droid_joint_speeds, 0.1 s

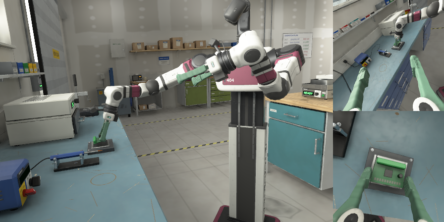R joints 27 61 50 -134 73 -160, 481 -580 63, 27 -27 -93, -71 -70 0, 79. L joints 66 3 78 72 -90 -45, 563 -83 329, 2 -93 -38, -99 4 -16, 100. Torso joints 793. Camera 1271 217 382, -86 -47 -20, -47 88 -6

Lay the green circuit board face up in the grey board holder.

[-0.15, -0.02, 0.06, 0.06, -0.21, -0.04, 0.27, -0.01, 0.00, 0.02, 0.00, -0.01, 0.01, 0.00, 0.000]
